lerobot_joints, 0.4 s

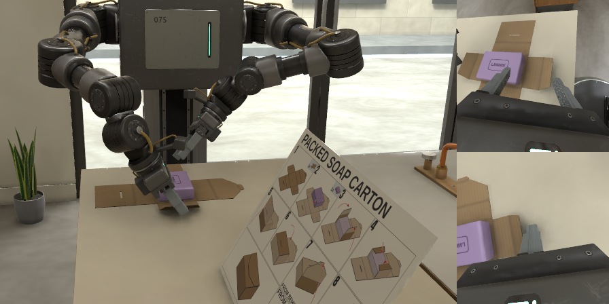R joints 84 13 -95 51 -60 25 -139, 660 -62 27, -2 55 -84, 100 4 0, 0. L joints 87 20 -111 132 -30 -42 -99, 394 -35 59, 28 -66 -70, -94 -3 -34, 88. Torso joints 627. Base. Camera 1811 -188 550, -93 18 -32, 19 98 2
{"right_j1.pos": 83.8, "right_j2.pos": 12.7, "right_j3.pos": -94.6, "right_j4.pos": 51.0, "right_j5.pos": -60.5, "right_j6.pos": 25.1, "right_j7.pos": -139.0, "right_grip.pos": 0, "left_j1.pos": 87.2, "left_j2.pos": 20.1, "left_j3.pos": -110.9, "left_j4.pos": 131.8, "left_j5.pos": -30.3, "left_j6.pos": -41.6, "left_j7.pos": -98.8, "left_grip.pos": 80, "t1.pos": 627.2, "forward.pos": 0.0, "left.pos": 0.0, "turn_left.pos": 0.0}

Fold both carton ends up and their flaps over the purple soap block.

{"right_j1.pos": 83.7, "right_j2.pos": 12.7, "right_j3.pos": -94.6, "right_j4.pos": 51.1, "right_j5.pos": -60.4, "right_j6.pos": 24.9, "right_j7.pos": -138.9, "right_grip.pos": 0, "left_j1.pos": 86.7, "left_j2.pos": 20.2, "left_j3.pos": -110.9, "left_j4.pos": 131.6, "left_j5.pos": -30.0, "left_j6.pos": -42.3, "left_j7.pos": -100.1, "left_grip.pos": 92, "t1.pos": 627.2, "forward.pos": 0.0, "left.pos": 0.0, "turn_left.pos": 0.0}
